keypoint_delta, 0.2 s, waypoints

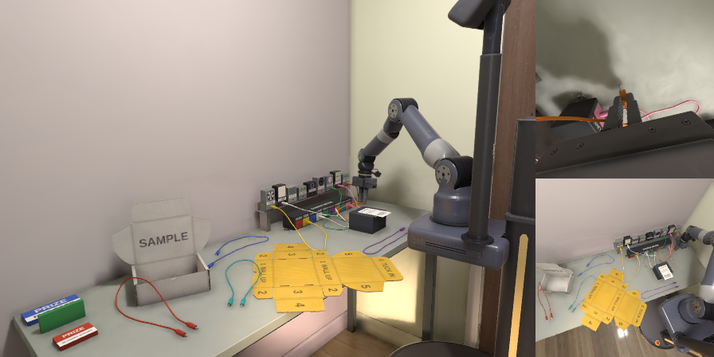R 444 506 1803, -11 99 -10, 72 1 -70, 10. Base. Camera 549, -1 20 98, 100 4 0

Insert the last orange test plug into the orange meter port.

R498481487514502494503502511 B500500500
